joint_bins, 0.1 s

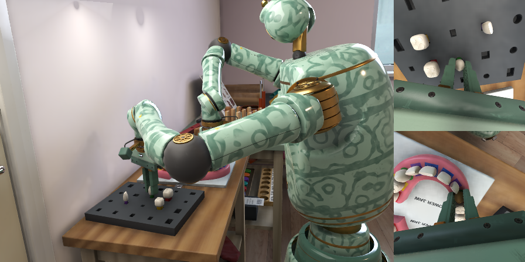R joints 132 2 -118 113 125 -66 81, 394 23 51, 0 1 -100, -59 81 0, 16. L joints 90 43 -75 103 121 -119 -24, 536 210 47, 0 0 -100, 85 -53 0, 16. Torso joints 188. Base. Camera 191 987 432, 25 -93 -26, -97 -24 -5

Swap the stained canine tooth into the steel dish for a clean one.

130 129 130 129 131 126 128 0 131 128 127 129 132 126 130 0 128 128 128 128
